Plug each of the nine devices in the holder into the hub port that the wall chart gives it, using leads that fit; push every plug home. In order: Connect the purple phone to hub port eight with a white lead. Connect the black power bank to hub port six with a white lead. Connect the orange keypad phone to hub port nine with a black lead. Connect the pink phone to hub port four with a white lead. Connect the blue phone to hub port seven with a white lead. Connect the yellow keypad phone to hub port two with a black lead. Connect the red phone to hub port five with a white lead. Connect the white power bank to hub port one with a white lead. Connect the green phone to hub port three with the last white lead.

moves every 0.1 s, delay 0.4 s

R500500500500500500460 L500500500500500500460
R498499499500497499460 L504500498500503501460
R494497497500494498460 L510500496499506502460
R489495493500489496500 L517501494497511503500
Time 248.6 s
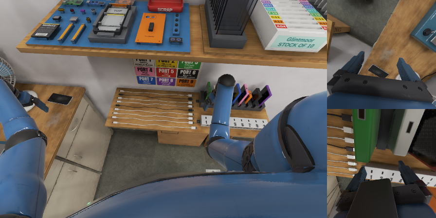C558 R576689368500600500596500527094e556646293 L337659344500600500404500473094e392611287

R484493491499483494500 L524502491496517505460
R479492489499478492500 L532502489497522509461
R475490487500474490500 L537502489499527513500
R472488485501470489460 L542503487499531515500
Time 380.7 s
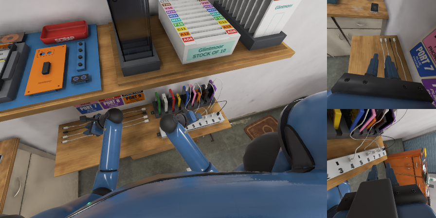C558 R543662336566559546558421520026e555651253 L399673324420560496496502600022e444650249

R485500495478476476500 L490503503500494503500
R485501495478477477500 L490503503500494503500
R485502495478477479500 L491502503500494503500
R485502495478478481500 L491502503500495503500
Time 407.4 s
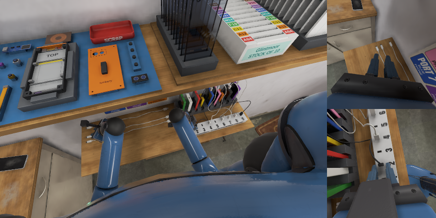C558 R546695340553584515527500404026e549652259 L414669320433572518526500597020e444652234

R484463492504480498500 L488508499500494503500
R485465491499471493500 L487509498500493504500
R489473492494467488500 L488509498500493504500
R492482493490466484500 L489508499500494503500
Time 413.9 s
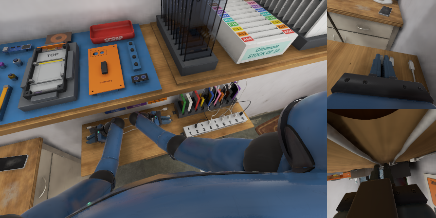C558 R510705355580556523472500596015e516640292 L389705321417550476473500596011e442647261

R517474484516502508500 L534469505504499485500
R520472482519504510500 L541468508507501481500
R522471481521505511500 L546467512511504478500
R524471480522506511500 L549467516516507477500
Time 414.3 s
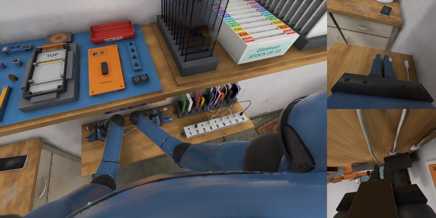C558 R513696351577558527475490596015e525646282 L396695322422559479473500596011e444649255

R525472480521508510500 L551468518520508478500
R526475482519510510500 L554471519520507478500
R527478484517510509500 L557474520518505477500
R528481487515511507500 L558478522515503476500
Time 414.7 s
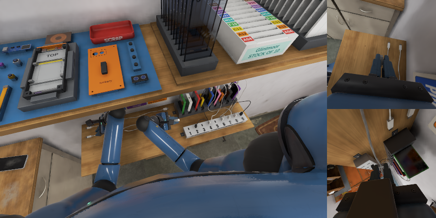C558 R522683343569560540486457589015e541652267 L416680327444583495478491597011e445650252

R528484490513512506500 L560482523511502475500
R528487492511512506500 L560485523506501476500
R528489492510512505500 L561487522502500478500
R527490494511510504500 L561489521498500480500
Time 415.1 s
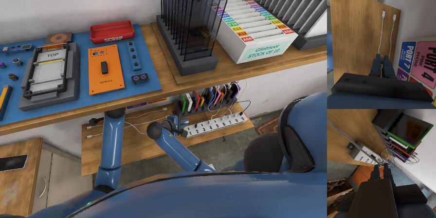C558 R534673336567558546506434575015e553652257 L441668335476594523480472594011e446650252

R527491496512507505500 L561491521495501482500
R527493497511506505500 L560493521492501485500
R527494498511505505500 L560495521490502488500
R527494499511505505500 L559495521491502489500
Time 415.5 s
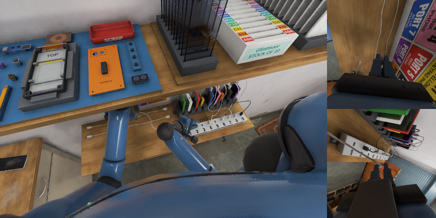C558 R546668332570556543524424560015e559651250 L468663344508596527471476593011e450647261

R527494499511505504500 L558495522493502490500
R525494499511505504500 L558495522497501489500
R524495498511505504500 L556495522501500488500
R521495498509504504500 L548495519503500489500
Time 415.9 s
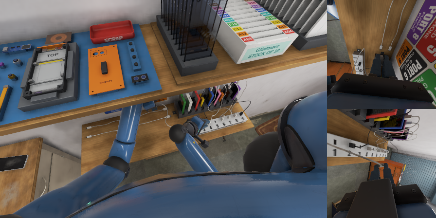C558 R558665331569555547535417544015e563648240 L494660353526595514471494596011e458639277

R518496498507503503500 L539495516503500491500
R512497499505502502500 L528497512502499493500
R507498500503501501500 L517499508501499495500
R503499500502501501500 L509499504
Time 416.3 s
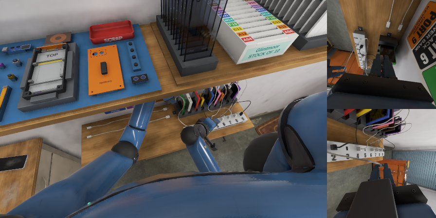C558 R569663331570551550543414528015e563645230 L518658362541590512473500596011e466631285

L503499502
hold
hold
hold
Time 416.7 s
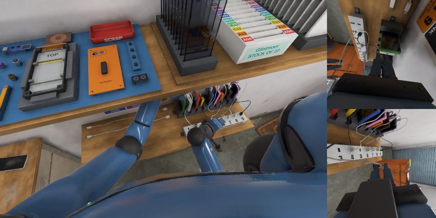C558 R573662331570550551546414522015e562644227 L527657366548587513473500596011e468629288

hold
hold
hold
L500500499
hold
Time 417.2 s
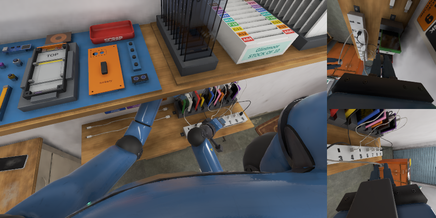C558 R573662330570550551546414522015e562644227 L527657366548587514472500596011e469629288

hold
L500500500
B503494500
B508483500
B512474500
B512475500
B508485500
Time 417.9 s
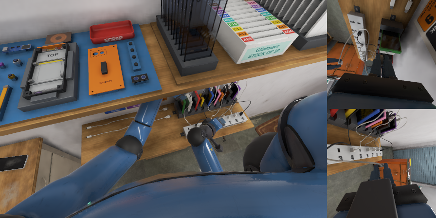C558 R574662331570550551546414521015e562644228 L528657366548587514473500596011e469629288

hold
L493496494501500499500
hold
R496496496
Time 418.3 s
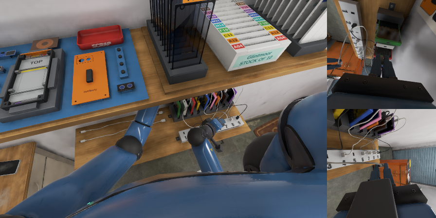C559 R572663330569551551547414522015e559644225 L526658365547587513473501596011e466629285

hold
hold
hold
hold
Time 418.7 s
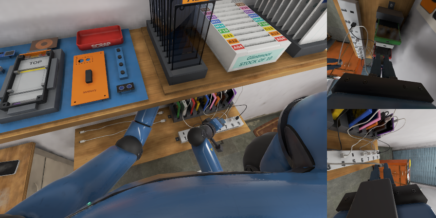C558 R574661331570550552546414521015e564644229 L528656367549586514472500596011e471629289

R497498497
hold
L501498500
R501500501 L507499504
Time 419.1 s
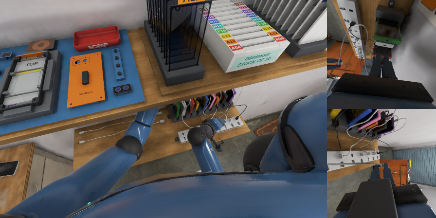C559 R573663330569551551547414522015e560644226 L527658365548587513473500596011e467629286

L515498508
L521496511
L521499511
L518506509
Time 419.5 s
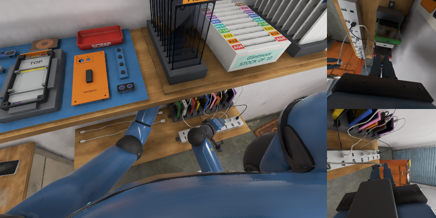C558 R574662331570550551546414522015e562644228 L529657367548587514473500596011e470628289

L511509505
L503508501
L500506500
hold
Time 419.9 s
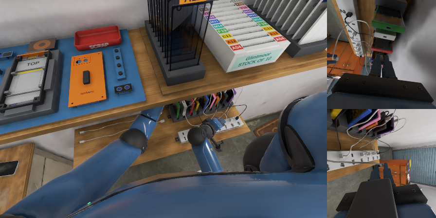C558 R573662331570550551546414522015e561644227 L537658371548587513473500596011e474622292

hold
hold
hold
hold
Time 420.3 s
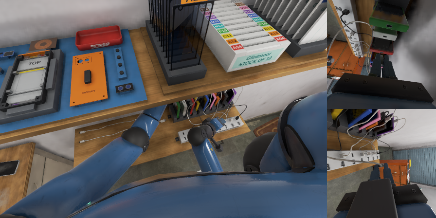C558 R573662331570550551546414522015e562644227 L539660371548587514473500596011e475622293

L500499500
hold
L500499500
L500499500
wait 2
L500502499
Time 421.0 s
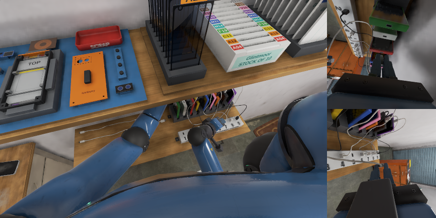C558 R573662331570550551546414522015e561644227 L539660371548587514473500596011e475621293

L501505499
L501507499
L501507499501500499500
L501506500
L500506500500500500500
L499507499
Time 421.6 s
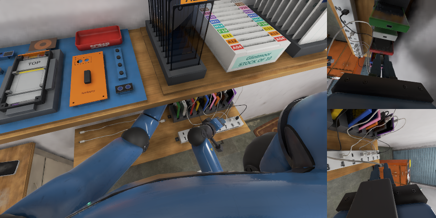C558 R573662331570550551546414522015e561644227 L539661371548587514472500596011e475622293

L500509499
L500512500
L500513500
hold
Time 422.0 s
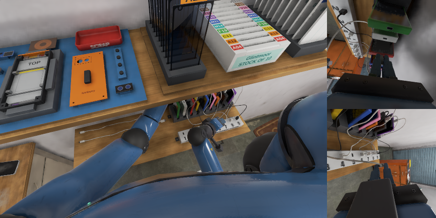C558 R573662331570550551546414522015e561644227 L539663372549586515472499596011e474622292

hold
L499506499
L499503499499500502511
L499501500
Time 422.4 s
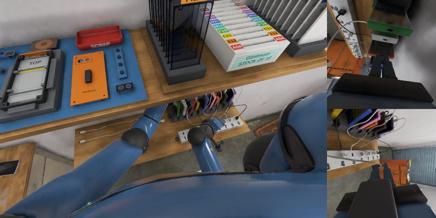C558 R573662331570550551546414521015e562644228 L540665372550585515473499596011e475622293

L500499500
hold
hold
hold
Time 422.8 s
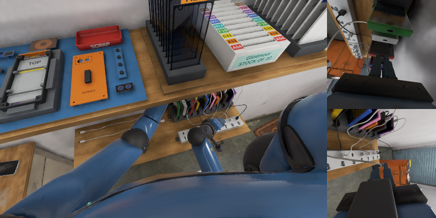C558 R573662331570550551546414522015e562644227 L539665371549586514473499596012e475623292

L499499499
L497495499
L495490499
L489482497
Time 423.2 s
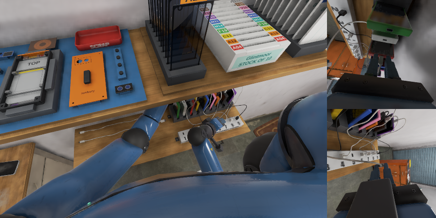C558 R573662331570550551546414522015e561644227 L539665371548586514473500596022e475622292

L481477494
R500500500503504503500 L468482487500502505500
R499500502506509506500 L455490480500504512500
R499500503508513508500 L445496476499506518500
